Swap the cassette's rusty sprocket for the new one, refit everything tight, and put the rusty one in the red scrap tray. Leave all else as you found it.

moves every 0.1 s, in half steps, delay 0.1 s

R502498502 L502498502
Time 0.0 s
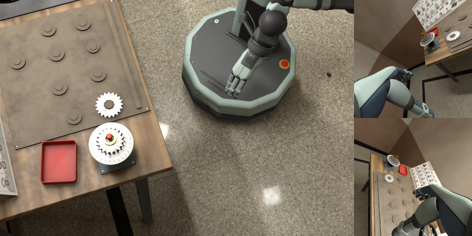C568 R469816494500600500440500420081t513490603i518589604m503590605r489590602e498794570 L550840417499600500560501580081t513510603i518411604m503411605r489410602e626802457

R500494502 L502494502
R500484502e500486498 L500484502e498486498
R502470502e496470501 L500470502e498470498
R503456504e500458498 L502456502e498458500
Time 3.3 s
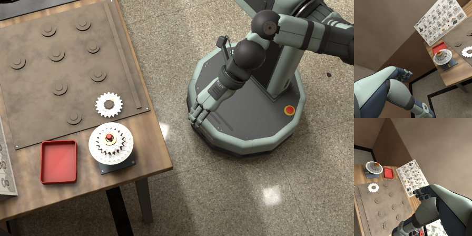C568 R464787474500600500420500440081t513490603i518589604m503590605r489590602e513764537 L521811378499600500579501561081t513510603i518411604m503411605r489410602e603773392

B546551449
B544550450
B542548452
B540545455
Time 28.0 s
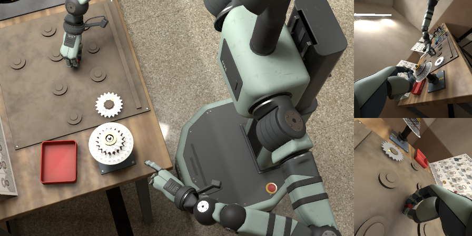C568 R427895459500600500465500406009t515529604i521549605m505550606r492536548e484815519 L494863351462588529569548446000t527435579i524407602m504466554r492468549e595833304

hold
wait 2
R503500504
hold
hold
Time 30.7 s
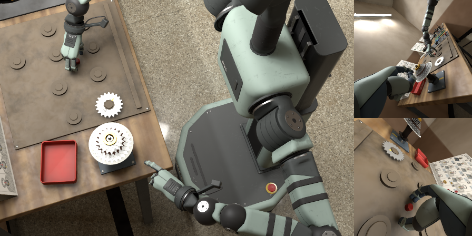C568 R427895459500600500465500406048t512508604i520568604m505570604r492534555e484815520 L494863351462588529569548446000t527435579i524407602m504466554r492468549e595833304

Rt501506501
Rm500496501
Rt501501500i500499500m501500500
R500496500t501502500i500499500m500499500
R502476500t501500500i500501500m500501500
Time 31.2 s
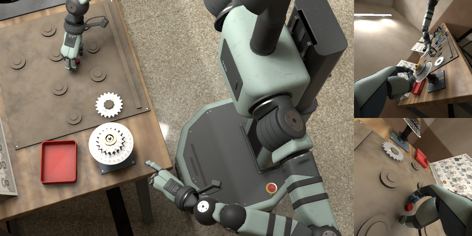C568 R427895459500600500465500406040t512513604i520564605m505567605r492534556e484815520 L494863351462588529569548446000t527435579i524407602m504466554r492468549e595833304

R502448500t500497500i500504500m500502500
R502424500t500495500i500507500m500504500
R504412497e515470504
R511410482500506500500e512470500
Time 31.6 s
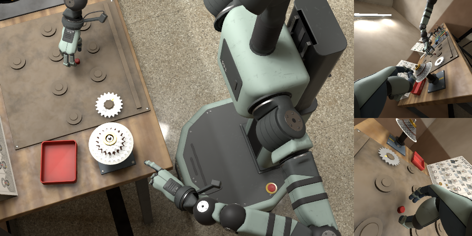C568 R427883459500600500465500406046t512510604i520568605m505569605r492534556e487809521 L494863351462588529569548446000t527435579i524407602m504466554r492468549e595834304

R518416461502512500500
R528436437502520500500
R536456419500526500500
R539464413500528500500
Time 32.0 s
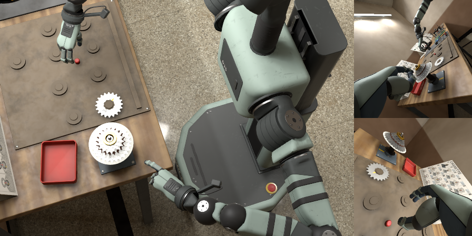C568 R432867448500600500454500411049t512508604i520570605m505570605r492534556e488801518 L494863351462588529569548446000t527435579i524407602m504466554r492468549e595833304

R539468413500528500500
R540468410500528500500
R540470412500528500500e485464430
R539470413498528500500
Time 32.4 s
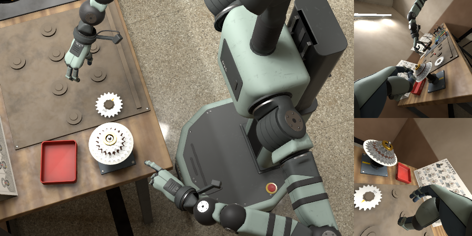C568 R439861431500600501438500421049t512508604i520570605m505570605r492534556e486794509 L494863351462588529569548446000t527435579i524407602m504466554r492468549e595833304

R539470413498528500500
R540474412500528500500
R540482412500532500500
R539494415500544500500
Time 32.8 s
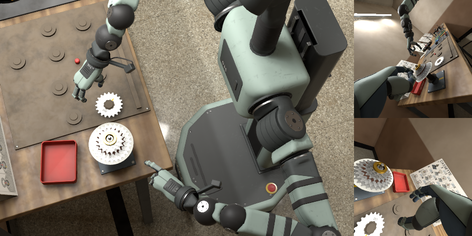C568 R448854409500600500421500438049t512508604i520570605m505570605r492534556e486783483 L494863351462588529569548446000t527435579i524407602m504466554r492468549e595834304

R537506417500556500500
R537514419500562500500
R535518426500558500500
R529516441500546500500e546514383
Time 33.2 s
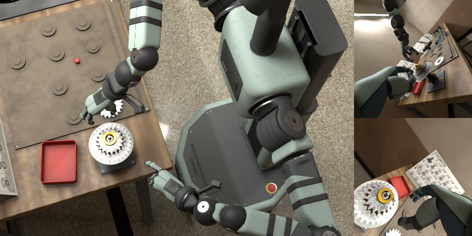C568 R456856390500600501403500476049t512508604i520570605m505570605r492534556e493782451 L494863351462588529569548446000t527435579i524407602m504466554r492468549e595834304

R522512458498534500500e541514414
R511504480498520502500
hold
R501500504
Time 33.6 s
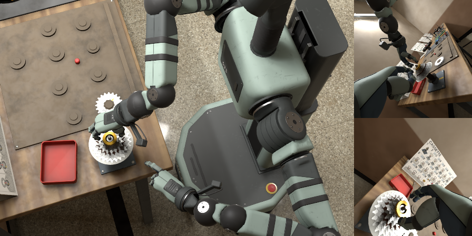C568 R460858381500600500400500497049t513508604i520570605m505570605r492534556e498783440 L494863351462588529569548446000t527435579i524407602m504466554r492468549e595834304

hold
hold
R502510502
R502520502
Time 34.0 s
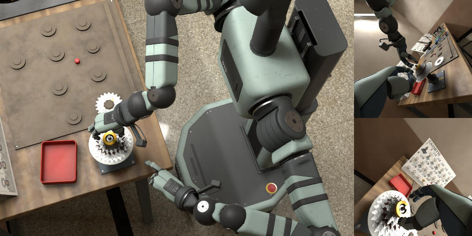C568 R459859381500600500400500497049t513508604i520570605m505570605r492534556e498784440 L494863351462588529569548446000t527435579i524407602m504466554r492468549e595834304

R500526502
R498524500
R500514502
hold
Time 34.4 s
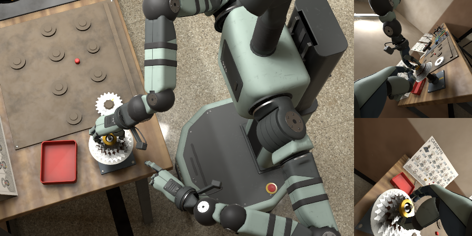C568 R459864381500600500400500497049t513508604i520570605m505570605r492534556e497786439 L494863351462588529569548446000t527435579i524407602m504466554r492468549e595834304

hold
hold
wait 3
R500498502
hold
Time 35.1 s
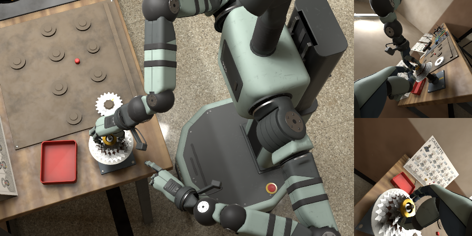C568 R459864381500600500400500497049t513508604i520570605m505570605r492534556e497786439 L494863351462588529569548446000t527435579i524407602m504466554r492468549e595834304

hold
R501500504
hold
Rt500505500i500497500m500497500
Rt500506500i500495500m500495500
Rt500506500m500495500
Rt500505500i500495500m500495500
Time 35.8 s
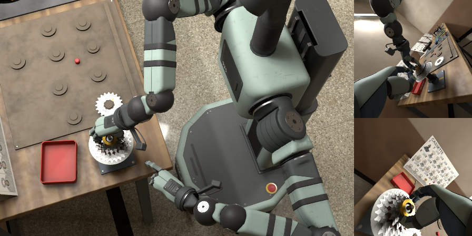C568 R459864381500600500400500497041t513513604i520566605m505566605r492534556e497786439 L494863351462588529569548446000t527435579i524407602m504466554r492468549e595834304

Rt500504500i500495500m500495500
Rt500499500i500495500m500495500
Ri500495500m500500499
Rt501508499i500497499m500497499
